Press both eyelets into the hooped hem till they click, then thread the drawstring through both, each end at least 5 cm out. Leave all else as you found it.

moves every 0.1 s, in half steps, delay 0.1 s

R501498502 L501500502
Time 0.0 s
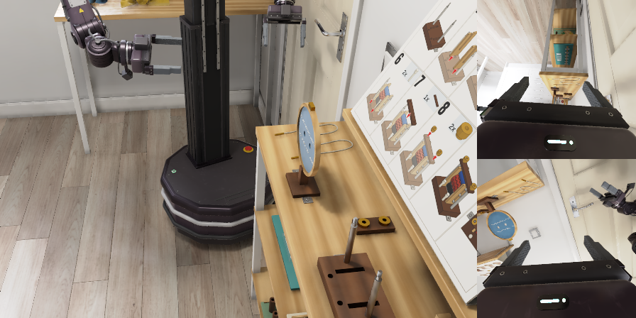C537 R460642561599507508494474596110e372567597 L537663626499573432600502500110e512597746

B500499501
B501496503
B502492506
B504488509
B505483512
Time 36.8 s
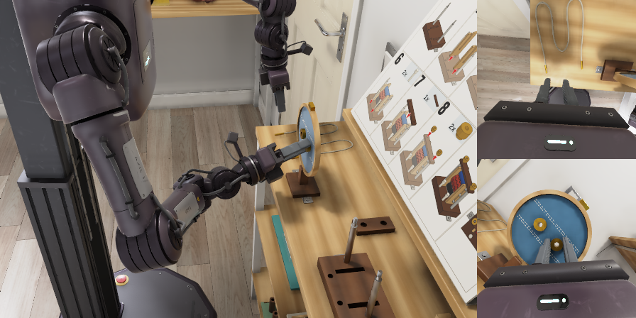C537 R540660482589480541508418443024e462643388 L529669537517599502513500401024e474593593

hold
hold
R501498497
R499498498500500500510
R499498498500500500509
hold
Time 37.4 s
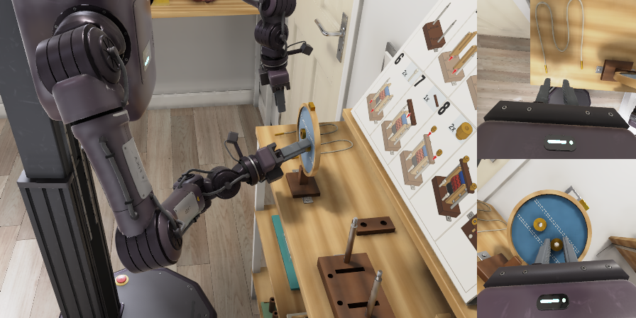C537 R540660482589480541508418443024e462643388 L529669537517599502513500401024e474593593

hold
hold
hold
R496500498
R489498498
R482498497
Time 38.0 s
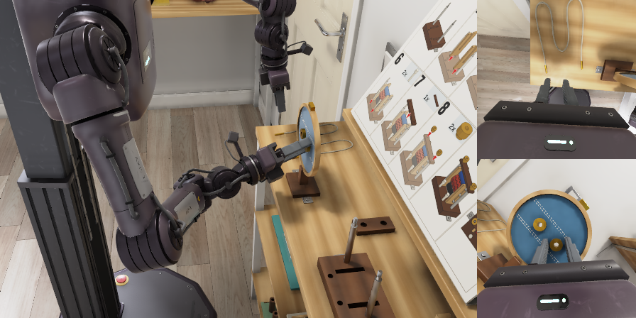C537 R540660482589480541508418443033e462643388 L529669537517599502513500401024e474593593

R483496499
R488494503
hold
hold
R499500498500500500479
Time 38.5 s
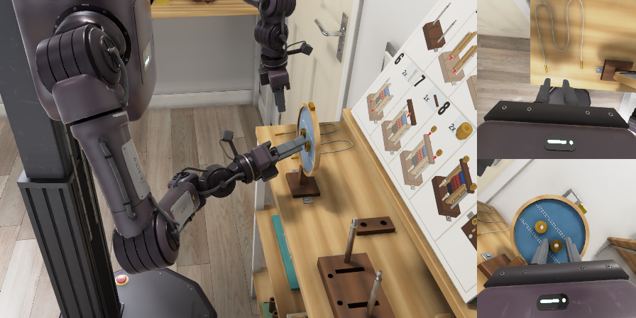C537 R537659482589480541508418443033e461644388 L529669537517599502513500401024e474593593

hold
hold
hold
hold
hold
hold
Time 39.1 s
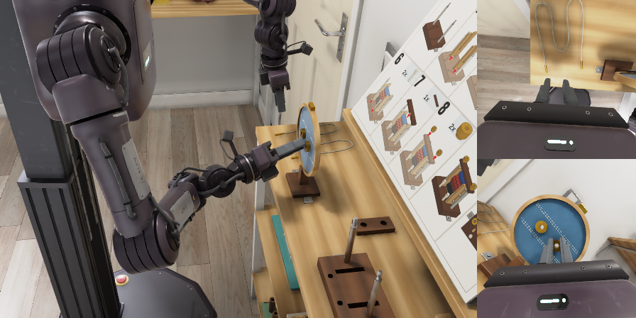C537 R537659482589480541508418444012e461644388 L529669537517599502513500401024e474593593

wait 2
R502498499
R507498500
R513498501
R519498500
R527498502
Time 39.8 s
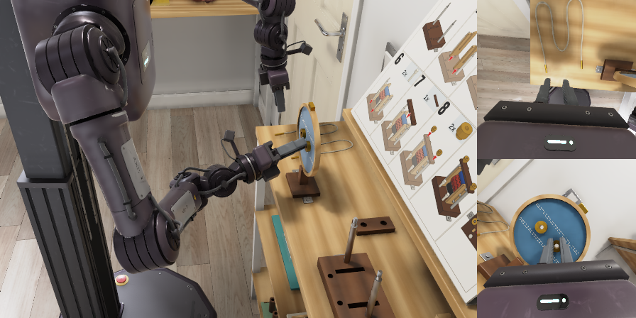C537 R538659483589480541508418443012e461644388 L528668537517598502513500401024e474593593

R534498502
R537500503
R542500502
R543500504
R540500503
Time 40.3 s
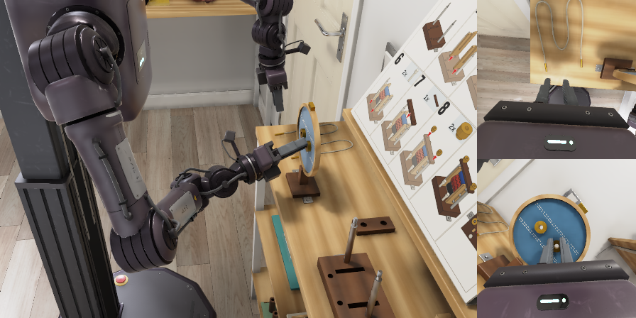C537 R538659483589480541508418443012e462644389 L527668536518598503513500401024e474594593

R524500501
R506500498
R489500498
R475498494e496498493
R475494494
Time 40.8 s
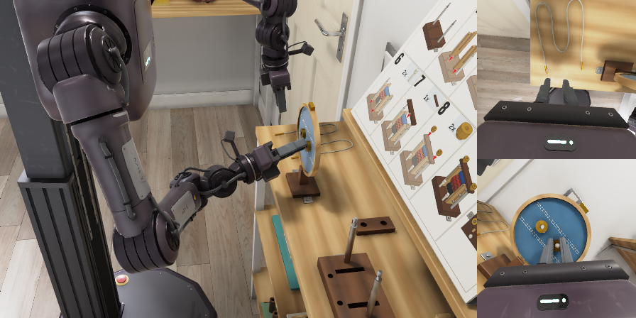C537 R538660483589481541508418444012e461644388 L530669537517599502513500401024e475594593

R483496496
hold
hold
R499498498504500502500 L506506494499498503497
R499498498509500506500 L514514489499494506500e525502484
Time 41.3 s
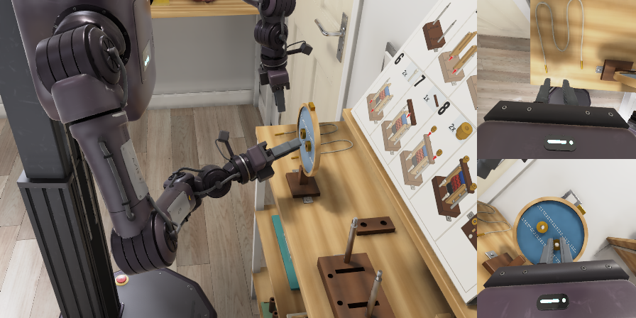C537 R535659482589480541508418443012e460644387 L529669537517599502513500401024e474593593

R501500497515500512500 L525524479496490509500e542496473
R500500496518502517500 L537532472497486514495e558494461
R498500494522502519500 L545540467496484517500e568494447
R498502497526502522503 L549544464495484518500e570490439
R498502497527502523500 L543542463496484517500e564492436
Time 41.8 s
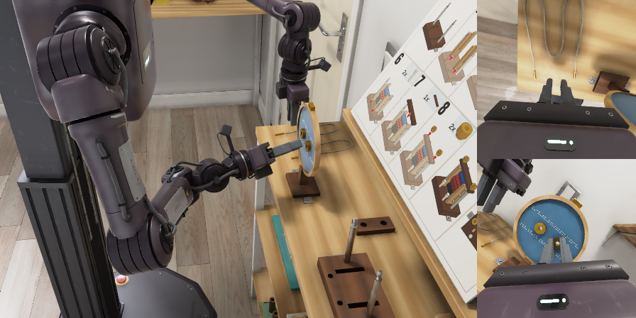C537 R535660481592487537518430430012e458644387 L538678530504600500525499403016e487593584

R498500497527500523500 L533538462498488511500e553502438
R498500497527500523500 L519534462497492507500
R498500497526502522500 L508526464499496503500
R498500497526502522500 L500518474
R499500498527502523500 L496512483500500500500
